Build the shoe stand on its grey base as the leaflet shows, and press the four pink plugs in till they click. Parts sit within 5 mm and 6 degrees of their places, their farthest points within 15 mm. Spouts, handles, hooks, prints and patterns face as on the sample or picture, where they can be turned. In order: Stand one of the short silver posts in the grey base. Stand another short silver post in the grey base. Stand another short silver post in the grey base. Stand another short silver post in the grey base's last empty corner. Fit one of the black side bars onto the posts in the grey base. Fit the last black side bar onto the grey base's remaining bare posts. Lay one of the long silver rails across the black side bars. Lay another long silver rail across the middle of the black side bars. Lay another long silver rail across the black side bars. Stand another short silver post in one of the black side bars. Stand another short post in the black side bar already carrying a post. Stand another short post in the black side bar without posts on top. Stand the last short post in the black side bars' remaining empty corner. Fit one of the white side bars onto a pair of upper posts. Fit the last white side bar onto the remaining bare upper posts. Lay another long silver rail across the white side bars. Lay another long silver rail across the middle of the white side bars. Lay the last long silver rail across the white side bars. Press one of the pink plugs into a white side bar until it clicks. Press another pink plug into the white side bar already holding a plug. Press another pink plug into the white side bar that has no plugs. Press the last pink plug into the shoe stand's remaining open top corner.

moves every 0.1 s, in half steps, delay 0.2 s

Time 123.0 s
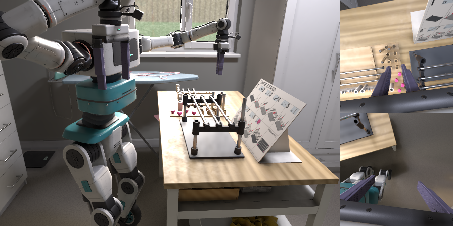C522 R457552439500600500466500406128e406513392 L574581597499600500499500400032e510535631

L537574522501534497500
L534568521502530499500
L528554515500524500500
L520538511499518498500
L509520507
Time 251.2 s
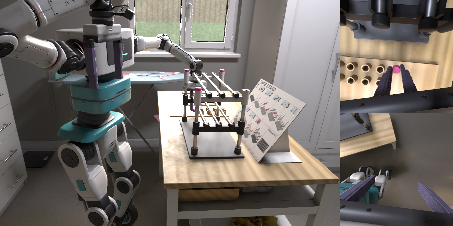C522 R451552440500600500466500406128e400513393 L538628593501600496404500472025e487538646

L521404483
L523404482
L522404480
L523406482e523472482
L523406482
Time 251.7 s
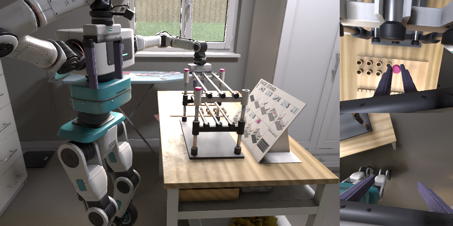C522 R451552440500600500466500406128e400513393 L544601589501600496404500472025e491534644

L524404479
L524406479
L530408477
L535412470e536456455
L547422461
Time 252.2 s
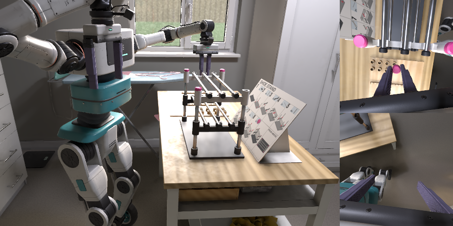C522 R451552440500600500466500406128e400513393 L550574583501600496404500472025e500525635

L556434453
L561450449
L563462448
L554474456499500498500
L540484471
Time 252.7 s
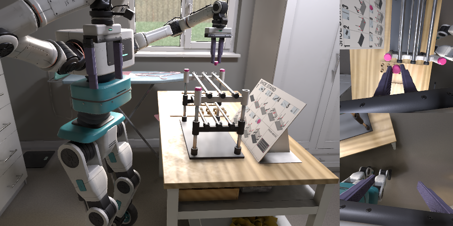C522 R451552440500600500466500406128e400513393 L565555571500600496404499472025e512514615

L521494487
hold
L500500500
hold
hold
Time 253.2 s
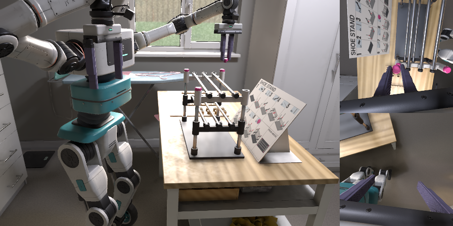C522 R451552440500600500466500406128e400513393 L572552565501600496404500473025e514512609

B501500493
B502500479
L501500497 B503500465
B504500453
R497500499 B505500443
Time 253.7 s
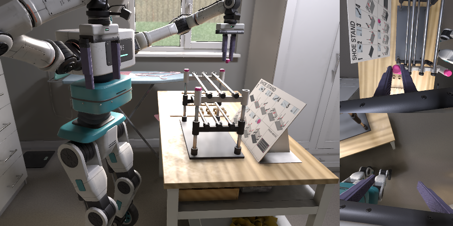C522 R447552438500600500460500408128e393513394 L575552556501600496402500478025e520512602

L499500498 B505500435
B505499430
L499500498 B506499429
B506500431
B505500436
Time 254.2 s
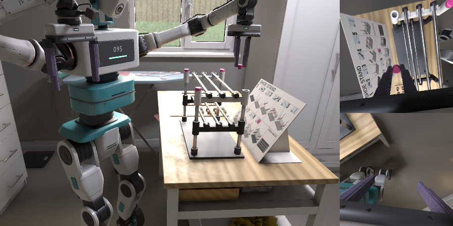C522 R425552431500600500438500421128e362514402 L579552513499600496400500503025e538512572

B504500444
B504500454
B503500466
R502500499 L503500501 B502500480
L502500504
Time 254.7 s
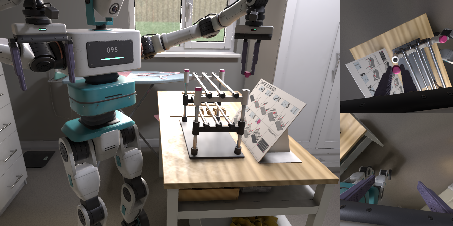C522 R408552429500600500424500435128e340514414 L575552479499600497403500523025e546512545

R503500501
L501500502
hold
hold
L500512500
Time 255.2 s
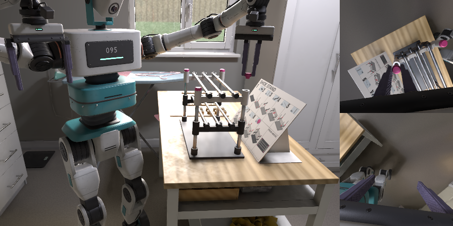C522 R407552430500600500423500436128e339513415 L575552478499600496403500524025e547512544

L501524502
L501526502
L501520502
L500512500
hold
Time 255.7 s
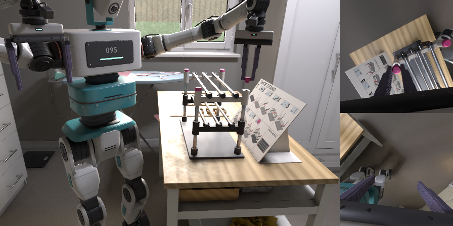C522 R407552430500600500423500436128e339513415 L575557478499600496403500524025e548515546

hold
hold
L502520504
L503540507
L502542506498500501500
L501532502
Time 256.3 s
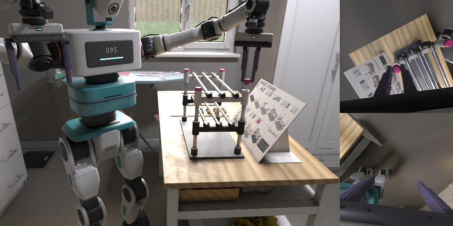C522 R407552429500600500423500436128e339513415 L575561478499600496403500524025e549517547

L502526499500500500500
L503522501
L504530500503500501500
L507536501505500502500
hold
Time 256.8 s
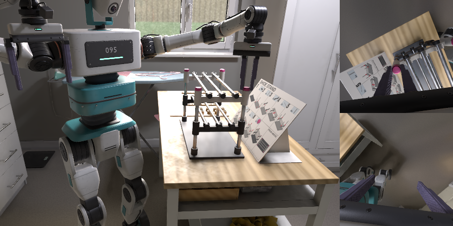C522 R407552430500600500423500436128e339513415 L575567479499600495403501524025e549520549

hold
L506536504
hold
L505532502
L501516502503500501500
L498502501500500500521e499492507
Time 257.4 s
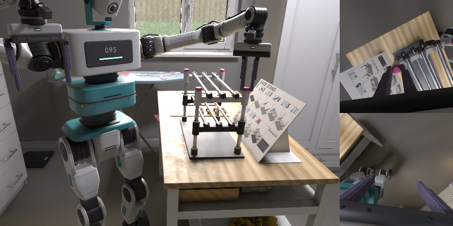C522 R407552430500600500423500436128e339514415 L575567478499600496403500524025e549520548

L496498502
hold
hold
hold
hold
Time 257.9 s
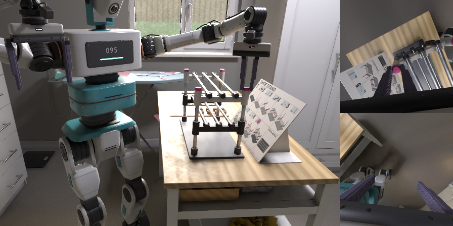C522 R407552430500600500423500436128e339513415 L575567479499600496403500525043e549519549

L500496500500500500512
L494476496
L484456492500500500540
L455454480500500500540
L428460467500500500540
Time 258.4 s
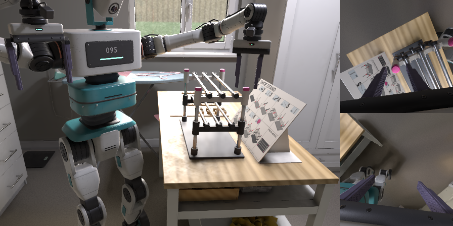C522 R407552430500600500423500436128e339513415 L573562478499600496403500524078e548517548

L412472460500500500530
L406480456e490480471
L406482456e487476469
L407480458e487478462
L407480458e484480457
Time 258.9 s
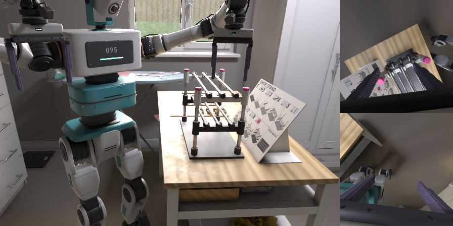C522 R407552430500600500423500436128e339513415 L549554467500600495403501524123e546511541

L409480457e479478454
L412480458e476478452
L415482461e476480452
L431486470e479482463
L452490478
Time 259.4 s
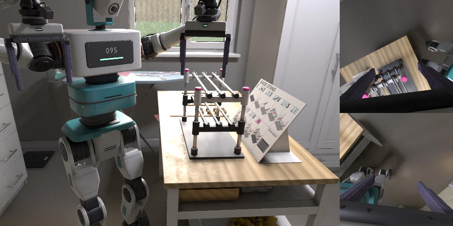C522 R407552429500600500423500436128e339513415 L524548456500600496403501524128e540505528

L478494488
L494498496
hold
hold
hold
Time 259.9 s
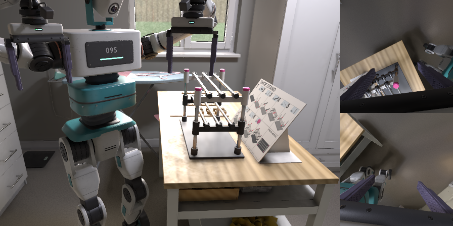C522 R407552430500600500423500436128e339513415 L518547453499600495403500524128e537503524

hold
hold
hold
hold
hold
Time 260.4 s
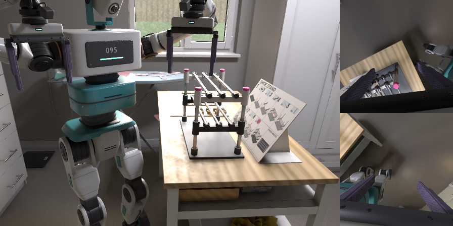C522 R407552430500600500423500436128e339513415 L518547453499600495403500524128e537503524

hold
hold
hold
hold
hold
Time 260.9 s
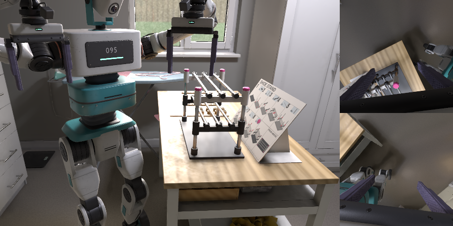C522 R407552430500600500423500436128e339513415 L518547453499600495403500524128e537503524

done
